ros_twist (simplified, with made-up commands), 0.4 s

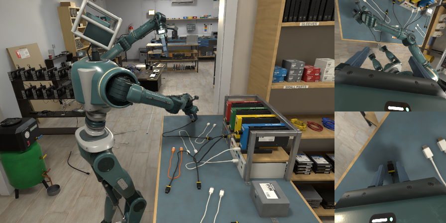R 657 -19 854, 50 12 -86, 25 -97 0, 34. L 453 10 1330, -9 -43 -90, -59 -71 40, 110. Base. Camera -287 -1109 1514, 51 77 -39, 83 -56 -3

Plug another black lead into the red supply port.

right_twist: {linear: {x: -0.010, y: -0.027, z: 0.245}, angular: {x: 0.02, y: 0.02, z: -0.42}}
right_gripper: {position: 0.026}
left_twist: {linear: {x: 0.000, y: 0.000, z: 0.000}, angular: {x: 0.00, y: 0.00, z: 0.00}}
left_gripper: {position: 0.110}
cmd_vel: {linear: {x: 0.000, y: 0.000}, angular: {z: 0.000}}
